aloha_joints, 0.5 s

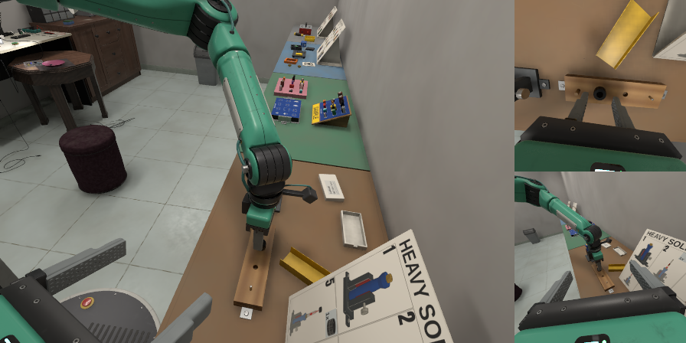R joints 1 7 1 128 -113 79 -46, 484 -98 316, 40 87 -30, 91 -41 5, 110. L joints 74 32 -111 88 -104 61 54, 576 178 62, 0 0 -100, -14 -99 0, 45. Torso joints 799. Camera 591 -229 564, -7 79 -61, 99 13 5
[1.295, 0.566, -1.938, 1.530, -1.818, 1.058, 0.937, 0.41, 0.017, 0.127, 0.013, 2.236, -1.979, 1.386, -0.807, 1.00, 0.799]

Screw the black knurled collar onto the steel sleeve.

[1.270, 0.555, -1.941, 1.499, -1.829, 1.037, 0.929, 0.41, 0.018, 0.127, 0.013, 2.235, -1.978, 1.386, -0.808, 1.00, 0.799]
